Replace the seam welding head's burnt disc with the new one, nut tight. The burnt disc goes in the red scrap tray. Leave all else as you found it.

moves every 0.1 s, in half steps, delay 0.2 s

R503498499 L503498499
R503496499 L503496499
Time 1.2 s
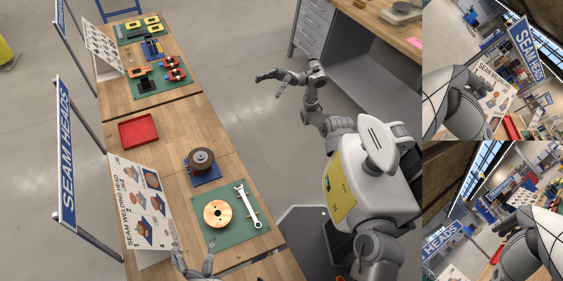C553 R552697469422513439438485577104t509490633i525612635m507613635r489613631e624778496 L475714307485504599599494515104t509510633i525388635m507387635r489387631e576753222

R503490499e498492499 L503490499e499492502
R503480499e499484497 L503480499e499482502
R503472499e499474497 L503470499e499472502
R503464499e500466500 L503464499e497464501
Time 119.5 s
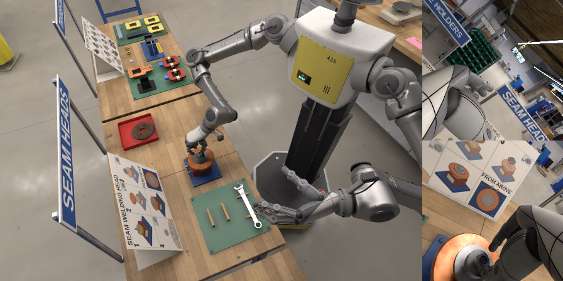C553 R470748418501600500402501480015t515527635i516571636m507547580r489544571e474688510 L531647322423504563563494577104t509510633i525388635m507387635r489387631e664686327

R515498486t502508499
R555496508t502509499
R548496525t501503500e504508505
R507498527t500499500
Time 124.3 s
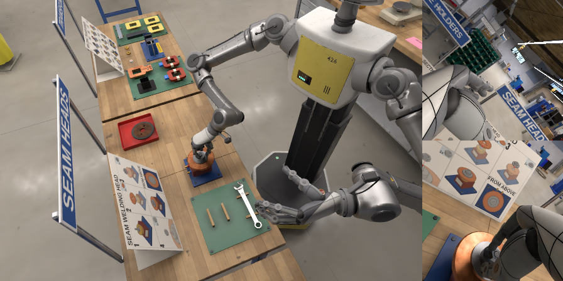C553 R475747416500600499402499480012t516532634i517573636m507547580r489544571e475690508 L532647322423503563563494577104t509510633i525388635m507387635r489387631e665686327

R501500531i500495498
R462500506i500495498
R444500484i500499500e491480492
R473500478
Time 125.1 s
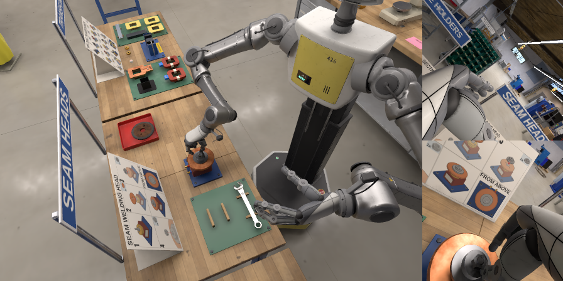C553 R470748419500600500402500480015t515527634i516571635m507547580r489544571e474688509 L531647322423504564563494577104t509510633i525388635m507387635r489387631e664686327

R500498472t501507500
R537498496t502509499
R556496518t501507499e506512497
R528496528t500501500
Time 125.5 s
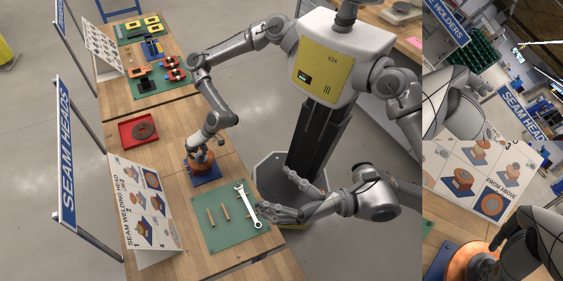C553 R470748412500600500402500480015t515527635i516571636m507547580r489544571e474689504 L532647322423503563563494577104t509510633i525388635m507387635r489387631e665686327

R493498528t500498500
R484500532
R494500538
R509500540i499496499
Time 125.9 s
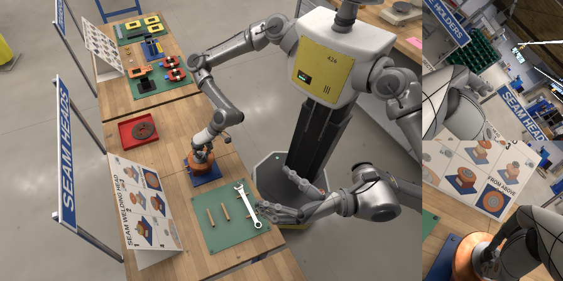C553 R476747415500600499402499480011t516533634i517572636m507547580r489544571e475690506 L532647322423503563563494577104t509510633i525388635m507387635r489387631e665686327

R501500531i500494499
R462500506i500494498e492480507
R443500486i500498500
R473500478i500501500
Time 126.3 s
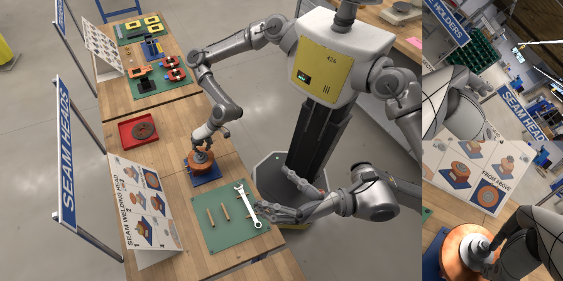C553 R475747423500600499402500480012t515531634i516571636m507547580r489544571e475689513 L531647322423504564563494577104t509510633i525388635m507387635r489387631e665686327

R508500477
R518498473
R510498467
R496498463
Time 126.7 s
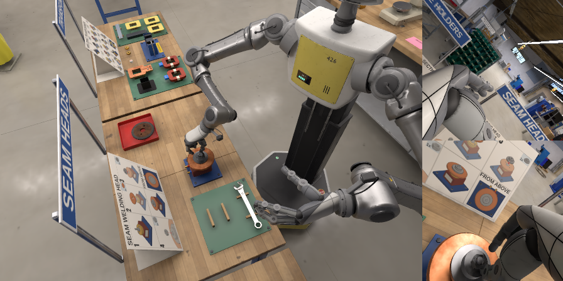C553 R470748419500600500402500480015t515528635i516570635m507547580r489544571e474688509 L531647322423504564563494577104t509510633i525388635m507387635r489387631e664686327

R500498472t501507499
R536498497t502509498
R556498518t501507499e506512497
R529496526t500501500
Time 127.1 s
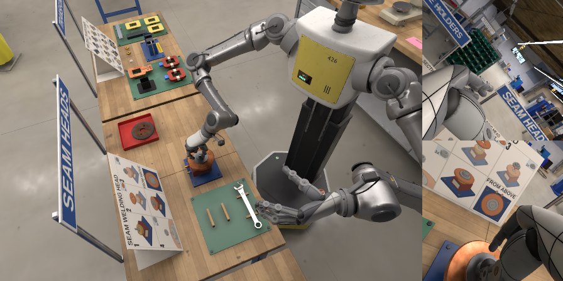C553 R470748412500600500402500480015t515527635i516571635m507547580r489544571e474689504 L532647322423503563563494577104t509510633i525388635m507387635r489387631e665686327

R494496527t500498500
R484498532t499497500
R492500539
R507500541i499496499
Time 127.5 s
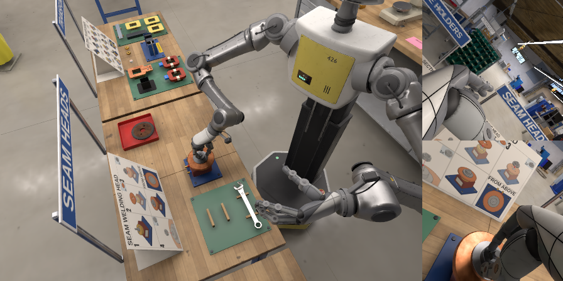C553 R476747415500600499402499480011t516533634i517572636m507547580r489544571e475690506 L532647322423503563563494577104t509510633i525388635m507387635r489387631e665686327

R501500531i500494499
R463500504
R444502484i500499500
R473500478e493492480
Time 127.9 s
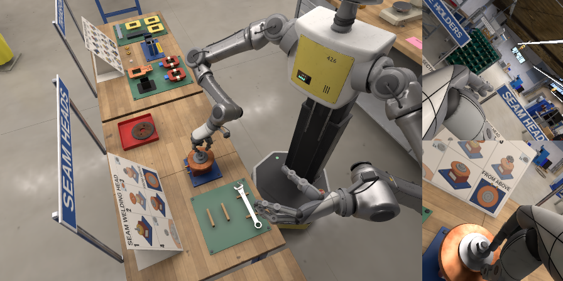C553 R475747423500600499402500480012t515531634i516571635m507547580r489544571e475689513 L532647322423504564563494577104t509510633i525388635m507387635r489387631e665686327

R506498478
R517498475i500501500
R512498467t500502500
R497498461t501506500
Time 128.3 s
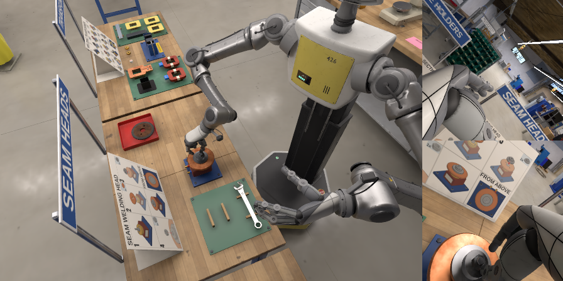C553 R469748419500600500402500481015t515527634i516570635m507547580r489544571e474688510 L531647322423504564563494577104t509510633i525388635m507387635r489387631e664686326

R501498470t501507499
R537498496t502510499
R556498518e506512497
R528496528t500500501
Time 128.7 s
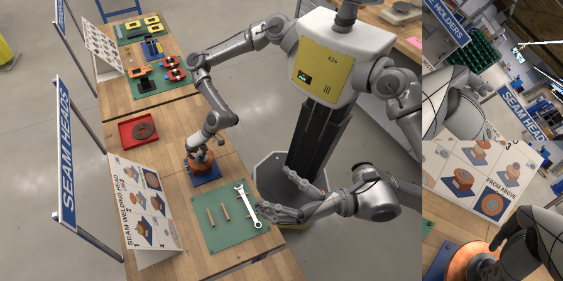C553 R470748412500600500402500480014t515528635i516571635m507547580r489544571e474689504 L532647321423503563563494577104t509510633i525388635m507387635r489387631e665686327

R493496528t500498500
R485500531
R492504539503500499500
R506506542i499499500
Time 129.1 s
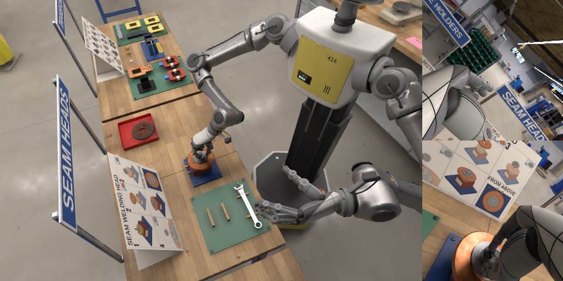C553 R475747416499600499402499480011t515531634i517571635m507547580r489544571e474689508 L532647322423503563563494577104t509510633i525388635m507387635r489387631e665686327

R507504532i500496500
R486500513i500496500
R471500498i500499500
R478498494
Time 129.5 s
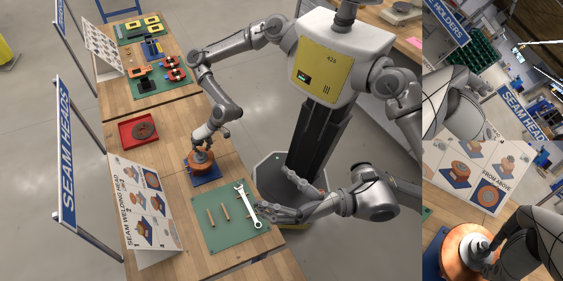C553 R476748423500600500402500480012t515531634i516571635m507547580r489544571e475689513 L531647322423504564563494577104t509510633i525388635m507387635r489387631e665686327

hold
hold
hold
hold
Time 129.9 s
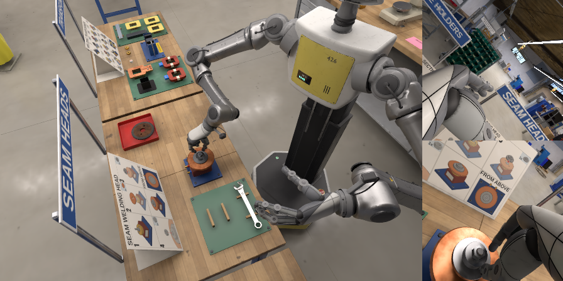C553 R471748422500600500402500480012t515531634i516570635m507547580r489544571e474688513 L531647322423504563563494577104t509510633i525388635m507387635r489387631e665686327

R501484503i500499500 L502512508495500497500t500499500i500501500m500501500r500501500
R501468503498498499500e490478501 L500530516488502493500t501496501i500504501m500505500r500505500
R499466502495490497500t500504499i500495499 L500546525483504490500t501493501i500508501m500508500r500508500
R495474501492482493500t500500501i500499500 L500558532476504489500t502490500i500510500m500510500r500510500
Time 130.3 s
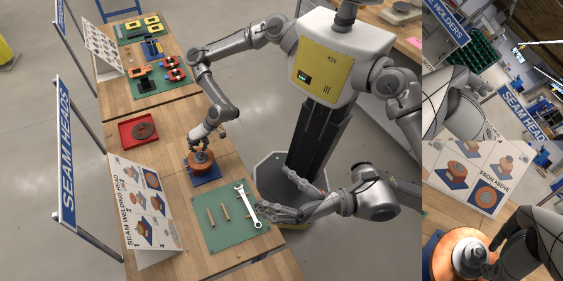C553 R472746422500600500402500480011t515531634i516570635m507547580r489544571e474686514 L532649323423506563563495577104t509509633i525389635m507388635r489387631e665686327

R492484502490474490500t500499500 L499570538471506486500t502489500i500511500m500511500r500510500
R492492502487470486500t500503499i501497499r500500499 L499580543468506484500t502490500i500509499m500511500r500511500
R491498504486470485500t500501500i500499500r500499500 L498586545467506481500t501491500i500509500m500511500r500511500
R490498501485470487500t500503500i500498500 L497586546465508480500t502490500i500510500m500511500r500511500
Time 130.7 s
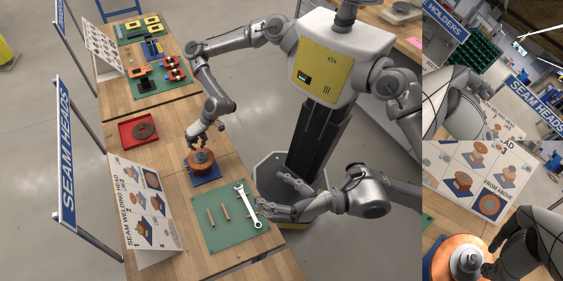C553 R471741422504600496405503469010t515532634i517568635m507547580r489544571e473681519 L532661328426522563565502576084t511499634i525400636m506398635r489398631e667687328

R490498501485470487500t500505499i500496499m500500498r500500499 L498586545466508483500t502489500i500511500m500511500r500511500
R492496502486468485500t501509498i501491498m500500496r500500497 L498586545466506483500t502490500i500511500m500511500r500511500
R490496501486468485500t500499501i500502501m499500501r500500501 L498586545467506481500t501491500i500505500m500505500r500505500
R490496501485470487500 L498586545467508481500t500498500i500505500m500505500r500505500
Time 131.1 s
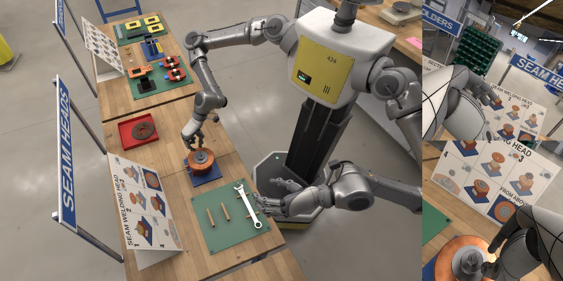C553 R469741421516598489415508448006t516535634i517566635m507547579r489543571e473676529 L531681337433546558570512571059t512487634i525412636m506412635r489412631e667691330

R490496501485470487500m500500502 L498586545467508481500t500498500m500502500r500502500
R491498500485470487500i499502500m500501501e494464506 L497586546466506483500t500498500
R491498500485470487500t500499500 L498586547466506483500t501489498i500507499m500504499
R491496500487470486500 L498588547467508481500t500498500i500501500m500501500
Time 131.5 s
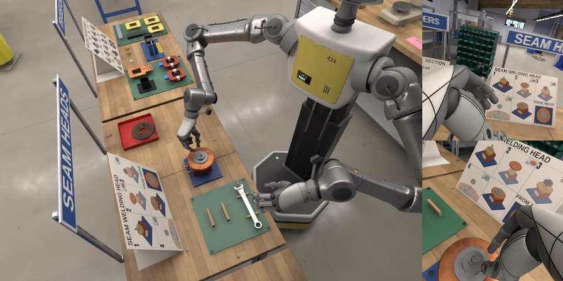C553 R468740421530594484432509427007t516534635i517567636m507547580r489543572e473668535 L531703347444570545576520563044t514480634i525420635m506420635r489419631e663700334

R490496501487470486500 L497588546467508481500i500499500m500499500
R489496499486470488500 L498588545466506483500
R489498499488474489500 L498588545466506483500m500499500e469542526
R492496498490476490500 L499588546469506482500t500501500e466538527
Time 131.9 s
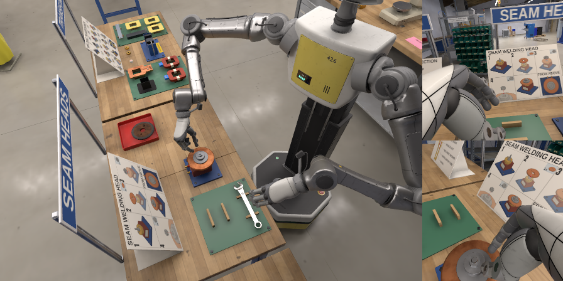C553 R466740421541589483448508415008t516533635i517567635m507547580r489543572e471661533 L530720355455584531580524554038t514476634i525422635m506421635r489419631e659707337

R497494498492478491500 L499582543470506483500e466538527
R499496497492480491500 L498574540472506484500e470536529
R498498499492484493500 L498566536475506488500e471530527
R498496499494486494500 L498558531479504488500
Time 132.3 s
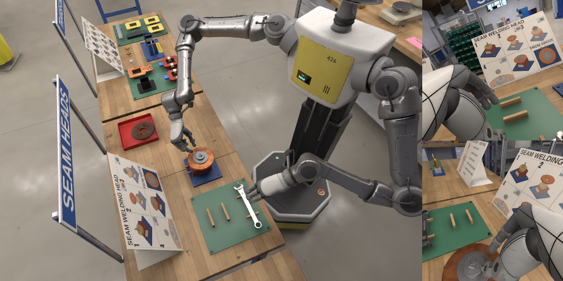C553 R464740420551585484465503406008t516533635i516567635m507547580r489543572e470658528 L530739363466593511586525545042t514478634i525420635m506420635r489419631e653716344

R500496500498490496500 L501548526483504490500
R503498499498492496500 L502538522486504492500
R503498499 L503530515490502494500
L501520510493500496500
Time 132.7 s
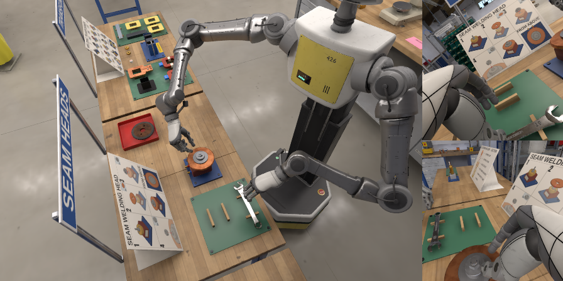C553 R464739420556581486475500403008t516533635i516567635m507547580r489543572e470664527 L530753369475597495590525537042t514478634i525420635m506420635r489419631e647723351

L501510505
hold
L503498499500502500500
L503498499
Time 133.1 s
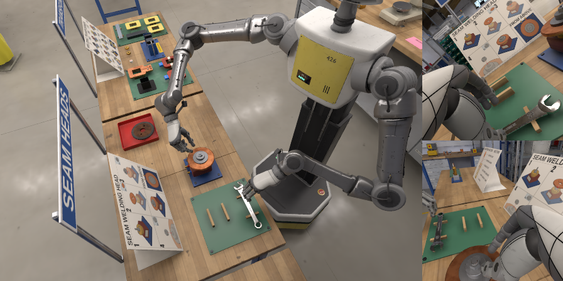C553 R464739420557581486476500403008t516533635i516567635m507547580r489543572e470665527 L530757371478597491590524536042t514478634i525420635m506420635r489419631e646725352

hold
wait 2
L504498500
R504498498
hold
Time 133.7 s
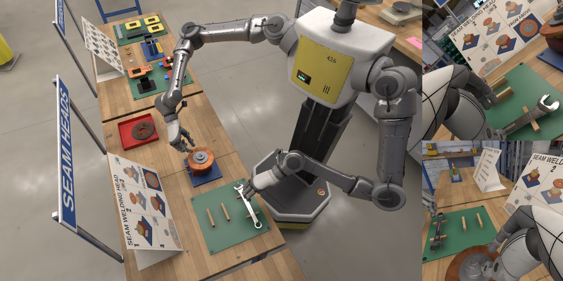C553 R464739420557581486476500403008t516533635i516567635m507547580r489543572e470665527 L530757371478597491591524535042t514478634i525420635m506420635r489419631e646725352

L503498499
hold
R504496500
Re501510498
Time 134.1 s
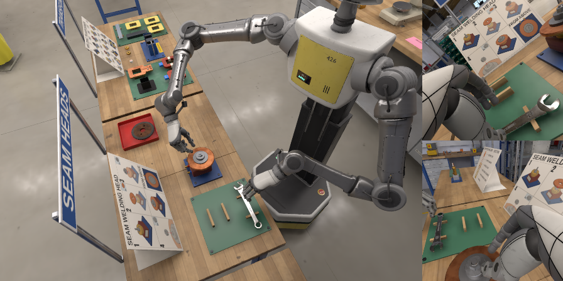C553 R464739420557581486476500403008t516533635i516567635m507547580r489543572e470665526 L530757371478597491591524535042t514478634i525420635m506420635r489419631e646725352

Re509536508
Re516560512
Re523572513
Re524576507
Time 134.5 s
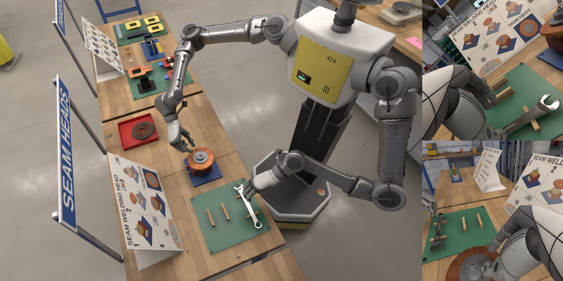C553 R464739420557581486476500403008t516533635i516567635m507547580r489543572e472671528 L530757371478597491591524535042t514478634i525420635m506420635r489419631e646725352

Re527578501
Re530580496
R504498498e535584490
Re538584482
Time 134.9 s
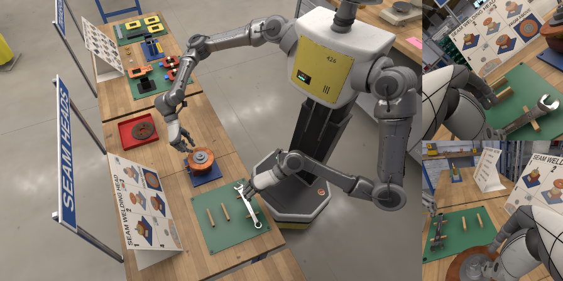C553 R464739420557581486476500403008t516533635i516567635m507547580r489543572e478687530 L530757371478597491591524535042t514478634i525420635m506420635r489419631e646725352

Re535574479
R504500500
hold
hold
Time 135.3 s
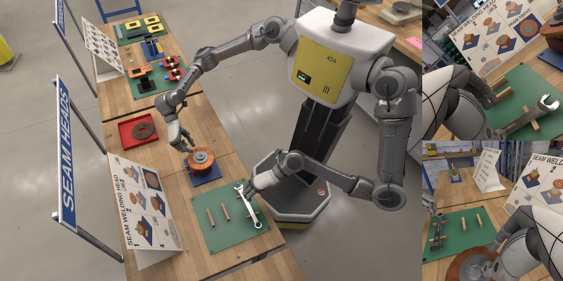C553 R464739420557581485476500403008t516533635i516567635m507547580r489543572e484699528 L530757371478597491591524535042t514478634i525420635m506420635r489419631e646725352

L498506499504500498500t500499500i500501500m500501500r500502500
L491516495507500492500t500497500r500503500
L487524490511500488500t501488498i500506499m500503499r500503500
L484530488515500486500t500498500i500502500m500502500
